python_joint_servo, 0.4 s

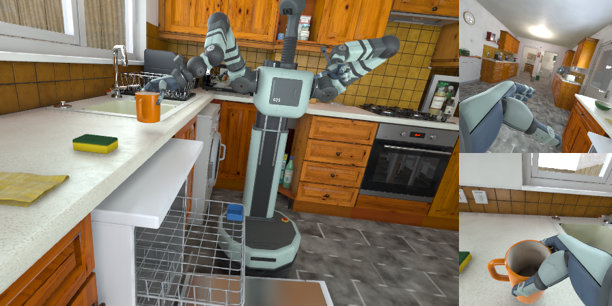R joints 147 25 0 98 63 3 87, 505 -544 1034, 60 -35 -72, -50 -86 0, 77, tips 11 -6 104, 18 88 105, 3 80 106, -10 82 102. L joints 145 37 67 136 55 41 58, 493 44 1173, 55 -76 -36, -84 -51 -20, 81, tips 13 10 103, 18 -89 104, 3 -89 105, -11 -90 102. Torso joints 680. Camera 1370 -296 1166, -95 5 -32, 1 99 10
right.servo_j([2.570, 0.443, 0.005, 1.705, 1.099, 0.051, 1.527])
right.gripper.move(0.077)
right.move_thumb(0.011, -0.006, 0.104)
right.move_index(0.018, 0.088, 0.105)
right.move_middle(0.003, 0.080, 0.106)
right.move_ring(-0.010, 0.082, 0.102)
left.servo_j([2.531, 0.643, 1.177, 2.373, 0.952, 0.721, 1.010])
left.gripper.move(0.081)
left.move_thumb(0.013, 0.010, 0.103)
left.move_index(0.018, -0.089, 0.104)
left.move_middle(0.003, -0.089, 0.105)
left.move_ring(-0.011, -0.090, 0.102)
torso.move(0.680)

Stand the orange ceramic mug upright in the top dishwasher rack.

right.servo_j([2.579, 0.432, 0.018, 1.734, 1.103, 0.061, 1.544])
right.gripper.move(0.062)
right.move_thumb(0.016, 0.037, 0.103)
right.move_index(0.017, 0.063, 0.108)
right.move_middle(0.003, 0.070, 0.105)
left.servo_j([2.531, 0.645, 1.176, 2.374, 0.952, 0.722, 1.010])
